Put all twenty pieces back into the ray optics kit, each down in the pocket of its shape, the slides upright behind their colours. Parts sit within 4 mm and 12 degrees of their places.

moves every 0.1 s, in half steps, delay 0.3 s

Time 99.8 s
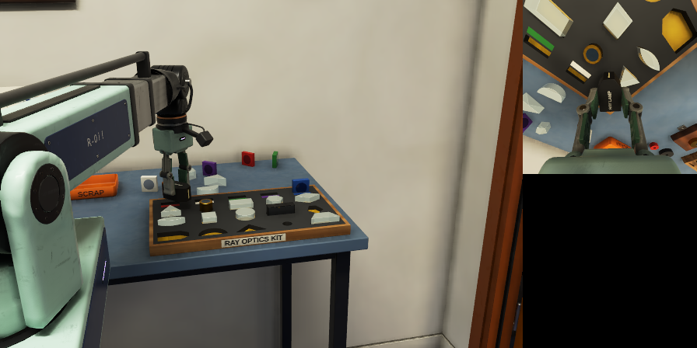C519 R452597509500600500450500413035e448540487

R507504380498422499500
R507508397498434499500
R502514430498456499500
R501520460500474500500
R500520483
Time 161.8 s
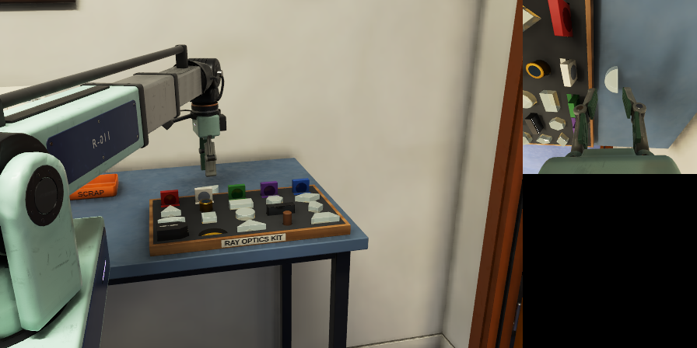C519 R466598543500600500467500594042e461540518

hold
hold
R500520500
R500538500
R500550500
R500546500
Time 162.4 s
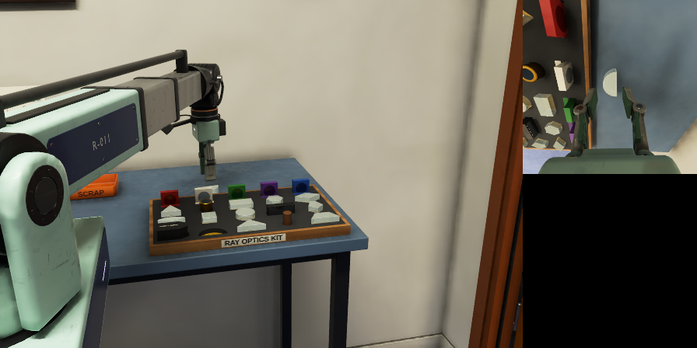C519 R465600543500600500467500594042e461543519

R500536500
R500524500500500500460
R500514500500500500460
R500506500500500500460
R500502500500500500469
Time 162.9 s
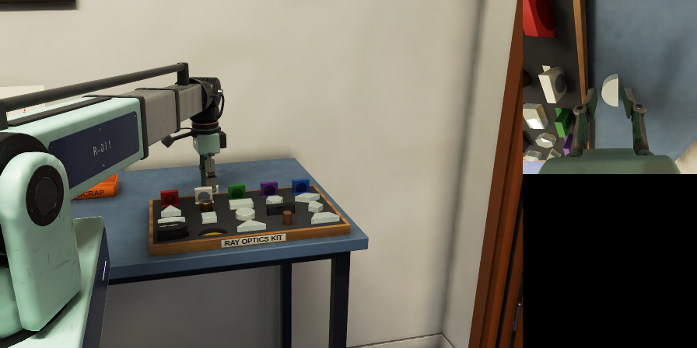C519 R465608543500600500467500594042e461549519

R500498500
R501476498500496500500
R500452494500490500500
R502430479500472500500
R503424465500452500500
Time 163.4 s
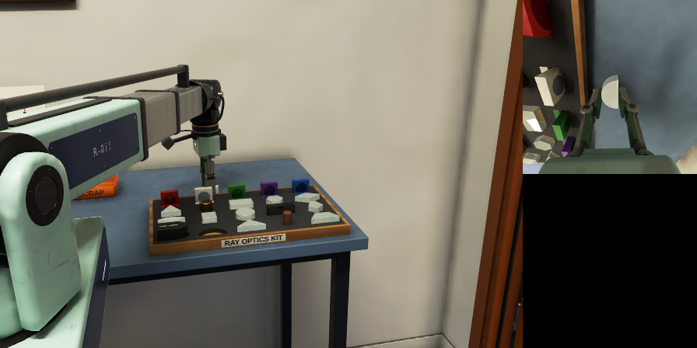C519 R465609543500600500467500594027e461551519

R507436449500432500500
R509452441500418500500
R509472435500410500500
R510482433500408500500
R508492432500406500500
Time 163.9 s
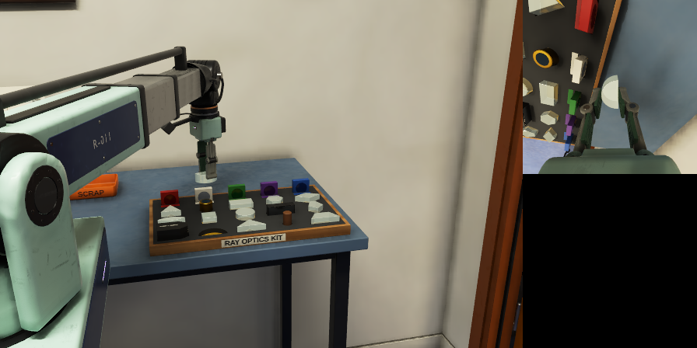C519 R466596538500600500442500582027e461541514

R508496432498406499500
R508500432498404499500
R509500430498404499500
R510500431500404500500
R510500431500406500500
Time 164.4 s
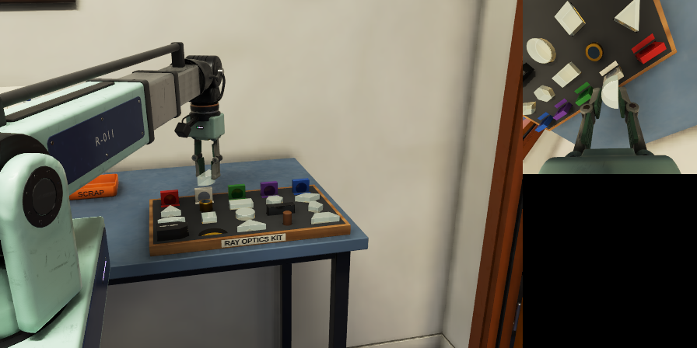C519 R468593524500600500405500531027e462537501

R508500432500406500500
R508500432500404500500
R508500432500404500500
R510502431500404500500
R509502430500404500500
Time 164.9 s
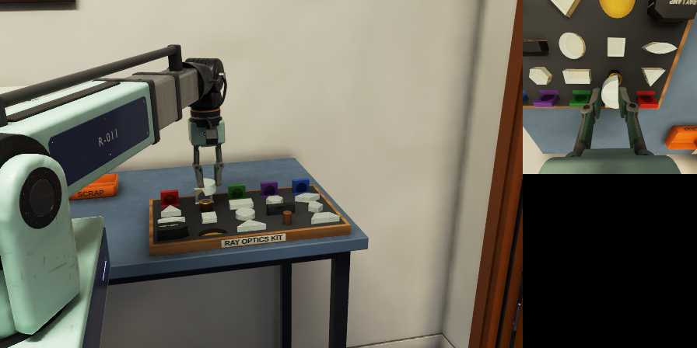C519 R470594511500600500406500467027e463537488

R508504432500404500500
R508506432498404499500
R508506432498404499500
R510510431500406500500
R508512432500408500500
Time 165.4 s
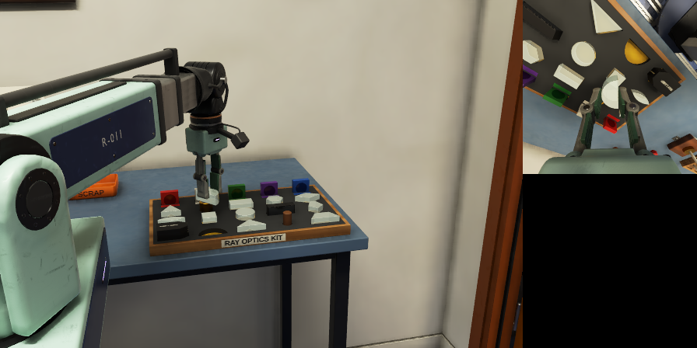C519 R472594497500600500445500416027e464538474

R507518440500416500500
R507522451500430500500
R505528465500452500500
R504530480500472500500
R501526492
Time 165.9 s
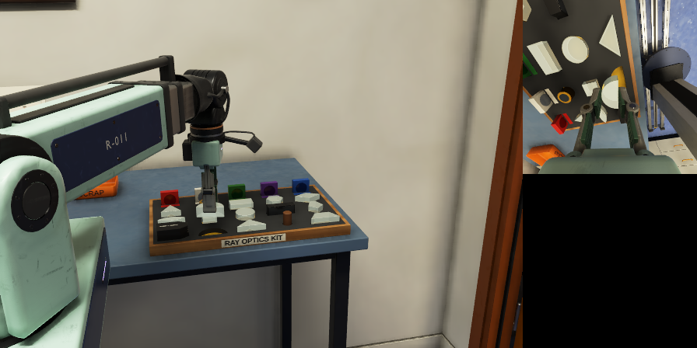C519 R473596484500600500504500400027e465540462

R501518498
R500510500
hold
hold
hold
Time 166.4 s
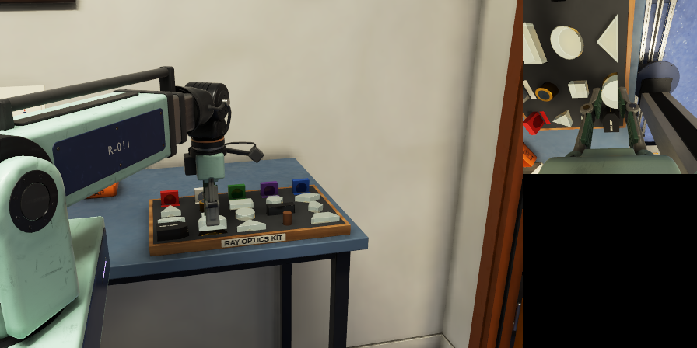C519 R474601481500600500521500402027e465544458

R500504500
R500508500
R500514500
R500518500
R498522499
R498520499
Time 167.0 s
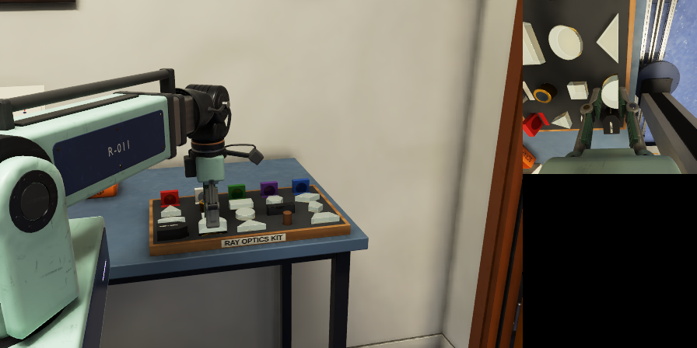C519 R474602481500600500521500402027e465545458

R500514500
R500508500
hold
hold
R500504500500500500511
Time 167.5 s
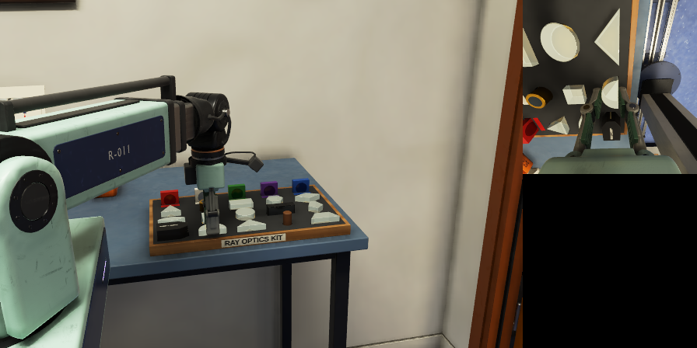C519 R474606481500600500521500402027e465548458

hold
hold
hold
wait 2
R500486500
R500460500
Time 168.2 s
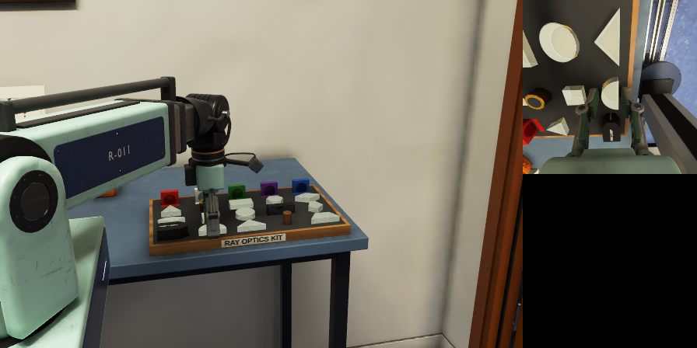C519 R474606481500600500521500402038e465548457

R500428500
R500396500
R500382500
R500378500
R500392500500500500540
R500416500500500500540
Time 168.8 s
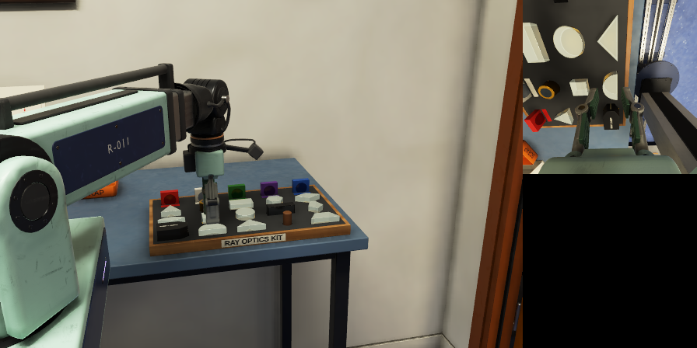C519 R474597481500600500521500402038e465541457

R500444500500500500540
R500470500500500500540
R500486500500500500534
hold
hold
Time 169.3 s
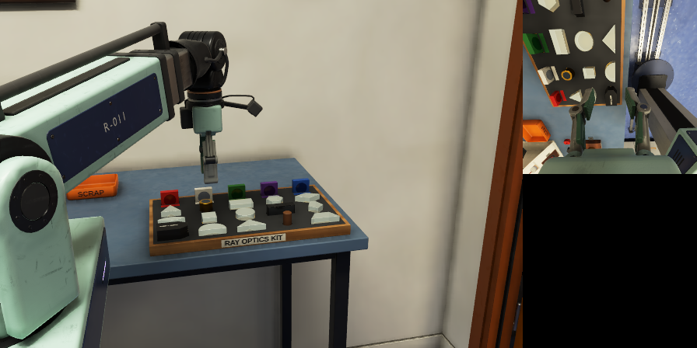C519 R474578481500600500521500402062e465525457

R500500500
hold
hold
hold
hold
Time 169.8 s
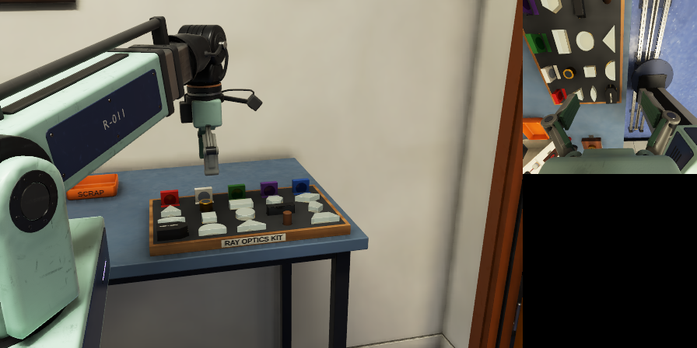C519 R474576481500600500521500402096e465523457

hold
hold
hold
hold
hold
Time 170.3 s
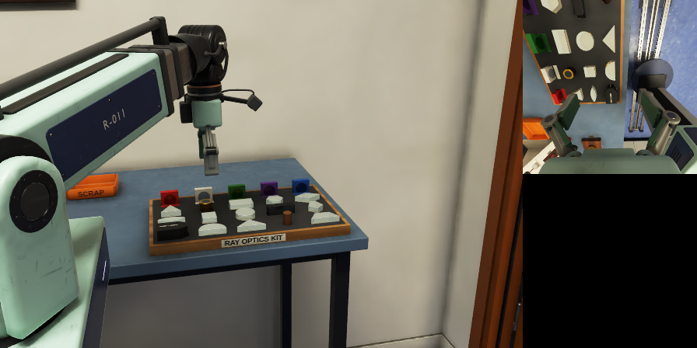C519 R474576481500600500521500402096e465523457

done
